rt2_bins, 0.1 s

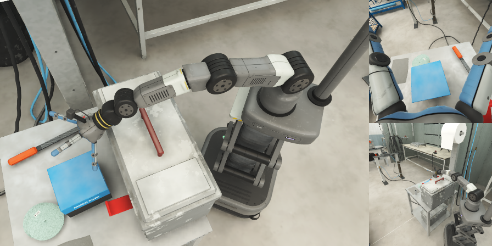R 481 -563 285, 59 -60 -54, -71 -7 -70, 126, tips 0 -103 101, 104 0 100, 0 103 101, -104 0 100. Camera 730 -141 1114, -48 -13 -87, -36 93 5

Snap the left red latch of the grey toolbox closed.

0 125 131 134 128 127 129 0 128 128 128 128 128 128 128 128 128 128 128 128
